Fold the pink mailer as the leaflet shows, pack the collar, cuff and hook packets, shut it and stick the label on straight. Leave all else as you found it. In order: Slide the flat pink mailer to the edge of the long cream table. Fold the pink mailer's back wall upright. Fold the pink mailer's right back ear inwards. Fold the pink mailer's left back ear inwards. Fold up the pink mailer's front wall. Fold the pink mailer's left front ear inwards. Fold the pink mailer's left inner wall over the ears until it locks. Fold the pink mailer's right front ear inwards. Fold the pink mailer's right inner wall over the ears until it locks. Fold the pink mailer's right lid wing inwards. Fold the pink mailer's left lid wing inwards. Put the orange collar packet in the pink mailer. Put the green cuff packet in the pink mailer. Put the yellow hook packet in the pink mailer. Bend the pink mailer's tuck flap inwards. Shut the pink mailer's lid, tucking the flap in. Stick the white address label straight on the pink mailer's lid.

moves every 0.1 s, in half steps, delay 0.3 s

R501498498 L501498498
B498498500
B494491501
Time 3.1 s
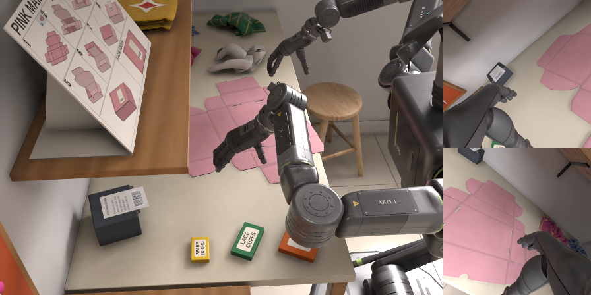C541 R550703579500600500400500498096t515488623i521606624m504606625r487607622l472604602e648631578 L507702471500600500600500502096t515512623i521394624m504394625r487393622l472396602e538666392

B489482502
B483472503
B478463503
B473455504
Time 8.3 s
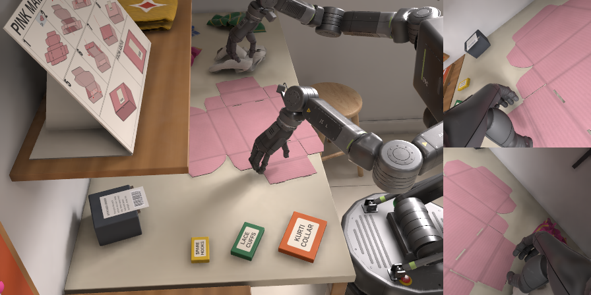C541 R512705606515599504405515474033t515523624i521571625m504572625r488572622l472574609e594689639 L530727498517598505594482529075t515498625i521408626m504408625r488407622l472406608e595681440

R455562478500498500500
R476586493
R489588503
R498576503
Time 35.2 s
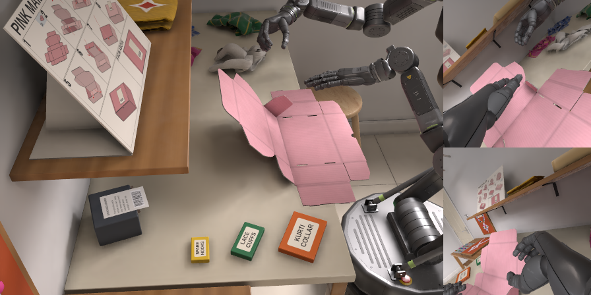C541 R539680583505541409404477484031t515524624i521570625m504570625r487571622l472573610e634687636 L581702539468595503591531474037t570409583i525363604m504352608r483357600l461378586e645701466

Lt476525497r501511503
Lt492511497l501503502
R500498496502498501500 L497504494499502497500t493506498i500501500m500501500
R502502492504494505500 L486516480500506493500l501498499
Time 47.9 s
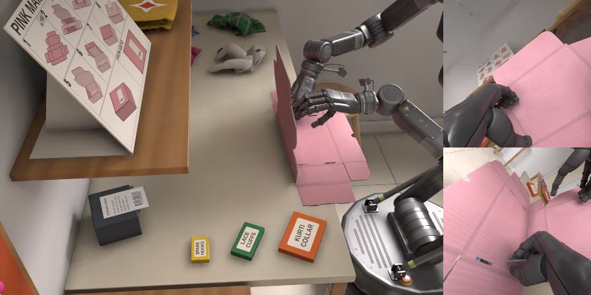C541 R554731554465594504485498401000t514536624i521549623m505550624r488550622l473550609e631692625 L556696507425567496566575505070t515496624i521410625m504411625r487410621l473409608e660703454

L515520427515516467500e507418388
L515520427515518467500
L515520427516518468500
L515522427517516466500
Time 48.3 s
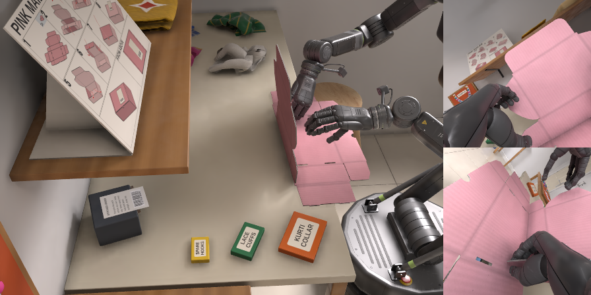C541 R554731554465594504485498401000t514536624i521549623m505550624r488550622l473550609e631692625 L562700492439579510579561504070t515496624i521411625m504411625r487410621l473409608e665694434

L511524434515516467500
L505526440515516467500
L491530453516514465500
L477536464517510463500
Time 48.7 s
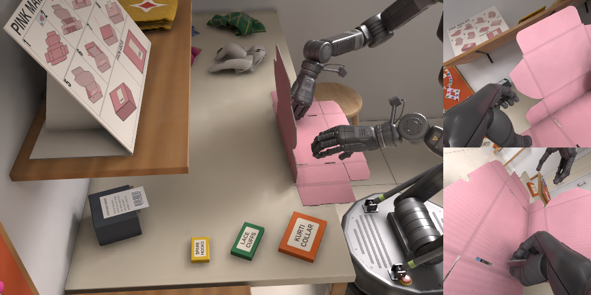C541 R554731554465594504485498401000t514536624i521549623m505550624r488550622l473550609e631692625 L566704478459588525591542499070t515496624i521411625m504411625r487410621l473409608e667674414

L462540482517508463500
L455544494516506465500
L459538504513506473500
L469528505509504480500
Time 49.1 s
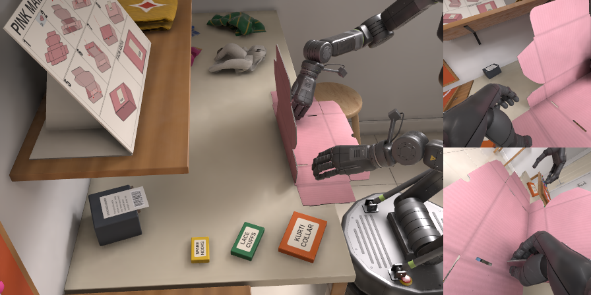C541 R554731554465594504485499401000t514536624i521549623m505550624r488550622l473550609e631692625 L567710468483591537598521493070t515496624i521411625m504411625r487410621l473409608e663659406

L484516504504502489500
hold
hold
hold
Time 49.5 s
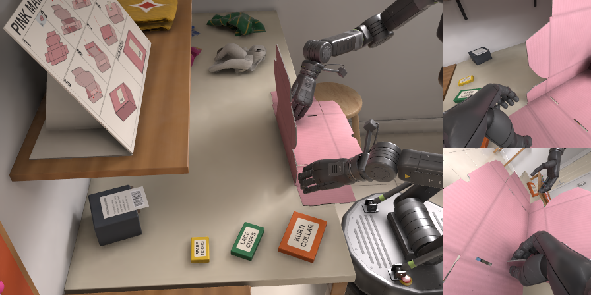C541 R554731554465594504485499401000t514536624i521549623m505550624r488550621l473550609e631692625 L560718468502589546600502491070t515496624i521411625m504411625r487410621l473409608e652661410

hold
hold
hold
L495500504
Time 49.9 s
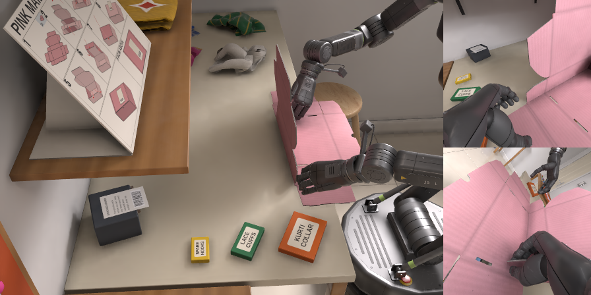C541 R554731554465594504485499401000t514536624i521549623m505550624r488550621l473550609e631692625 L560718468504588546600500490070t515496624i521411625m504411625r487410621l473409608e651662411

hold
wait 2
L476506514
L456512528
L454516547
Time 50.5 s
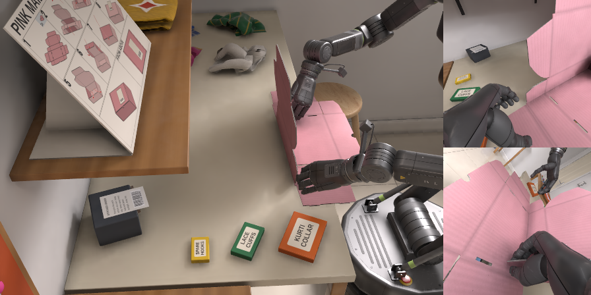C541 R554731554465594504485499401000t514536624i521549623m505550624r488550621l473550609e631692625 L559718468504588546600500490070t515496624i521411625m504411625r487410621l473409608e651662411

L467516557
L493514559496498500500
L516508551491496499500
L538504538484494500500
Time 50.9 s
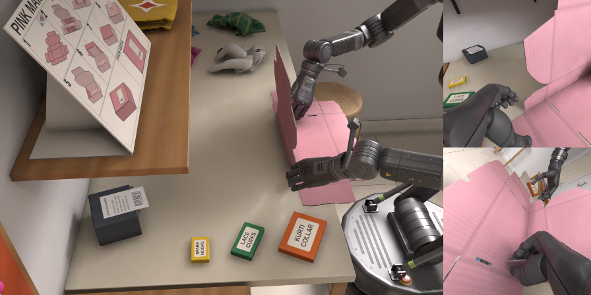C541 R554731554465594504485498401000t514536624i521549623m505550624r488550621l473550609e631692625 L553720474504588547600500490070t515496624i521411625m504411625r487410621l473409608e645666415

L550502529478490501500
L553500533474488501500e513510501
L546500541472486500500e499520513
L534500552471486502500e484532532
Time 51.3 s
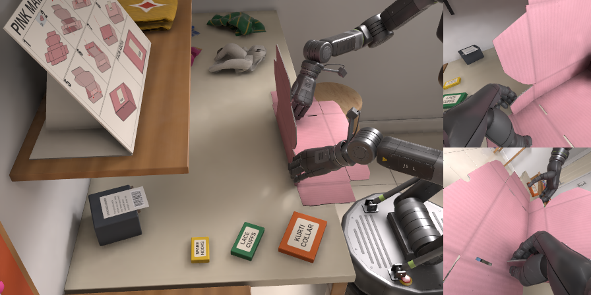C541 R554731554465594504485499401000t514536624i521549623m505550624r488550621l473550609e631692625 L557722483503592540600500494070t515496624i521410625m504411625r487410621l473409608e644669418

L527502557470486503500i500503500e476542546
L515502562470486508500e466544559
L508506562471484511500i500503500
L498506566473482514500
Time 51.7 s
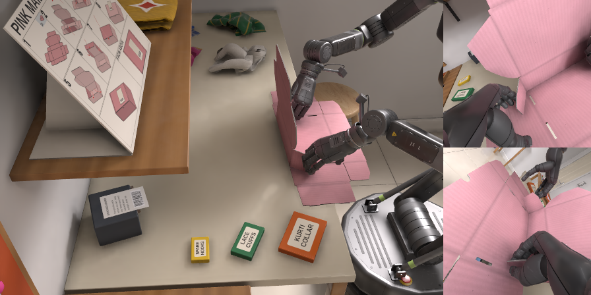C541 R554731554465594504485499401000t514536624i521549623m505550624r488550621l473550609e631692625 L566722491498598522600501503071t515496624i521409625m504411625r487410621l473409608e645673420

L491508567477482519500
L479510564482482522500
L469512554488482525500i502502500
L459512543491484527500
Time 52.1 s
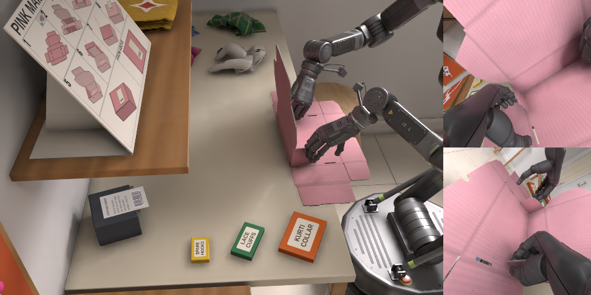C541 R554731554465594504485499401000t514536624i521549623m505550624r488550621l473550609e631692625 L567723501488599502598512516070t515496624i519410625m504411625r487410621l473409608e638682433

L458512533493490528500i502500500
L474508522495494520500e490508529
L498500511497498510500t500497500i500504500m500503500r500503500l500505501
L541484505t500495500i499506500m500505500r500506500l500507501
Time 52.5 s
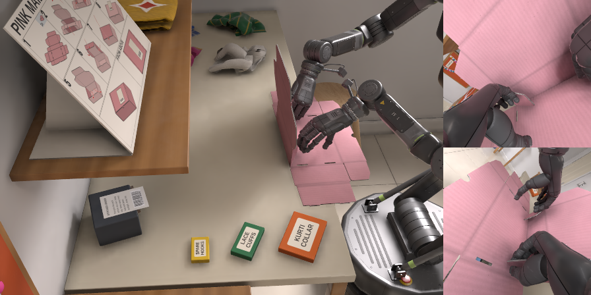C541 R554731554465594504485498401000t514536624i521549623m505550624r488550622l473550609e631692625 L561724511471595492592531525068t515496624i521413625m504411625r487410621l473409608e634690449

L576472505t500495500i499506500l500507501
L581472508500500500500t500495500i499504500m500505500r500505500l500505500
L561478506t500496500m500505500r500505500e518506492
L531490502t500496500i500501500
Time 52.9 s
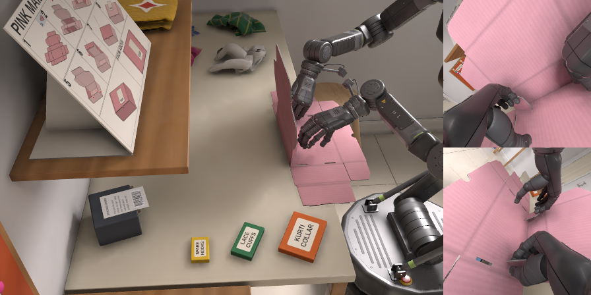C541 R554731554465594504485498401000t514536624i521549623m505550624r488550622l473550609e631692625 L564723513464593489589538526061t515493624i521418625m504414625r487414621l473415609e633691452

Lt500498500i500502500m500500501
Lt500493500i500504500m500501500
Lt500499500i500501500
Lt500494500i500502500m500503500
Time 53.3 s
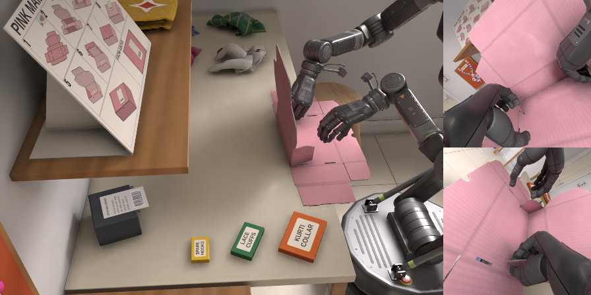C541 R554731554465594504485498401000t514536624i521549623m505550624r488550622l473550609e631692625 L575719514463592489589538526053t515488624i521421625m504420625r487420621l473418609e638693451

Lt500501500i500498500m500501500
Lt500501500i500498500
hold
L497500498
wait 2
